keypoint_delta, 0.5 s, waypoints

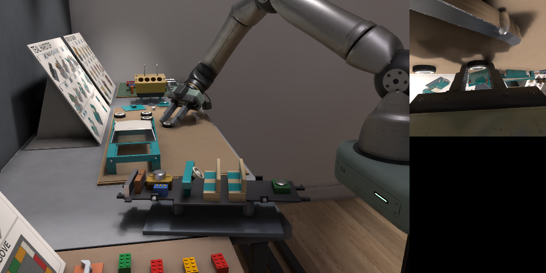R -110 298 1109, -53 62 -58, 74 0 -68, 38. Base. Camera 323, 0 30 95, 100 0 0

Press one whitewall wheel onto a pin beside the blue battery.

R501478499527500474471500525
